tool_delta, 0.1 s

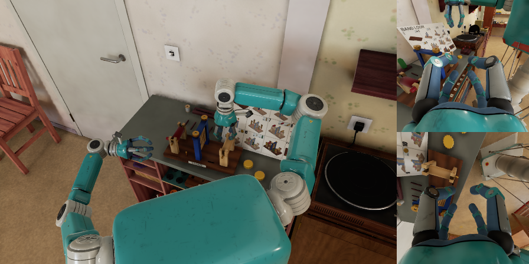R 39 843 794, -1 100 0, -77 0 -64, 39, tips 0 -26 123, 26 0 123, 0 26 123, -26 0 123. L -270 885 771, 100 2 -5, -2 -71 -71, 30, tips 0 22 123, 22 0 123, 0 -22 123, -22 0 123. Base. Camera 1125, -6 72 69, 100 8 0

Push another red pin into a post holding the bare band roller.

R501499500500500500501t500500499i500500500m500500501r500500500 L500500501500500500501t500499500i501500500m500500500r499500499 B521506422
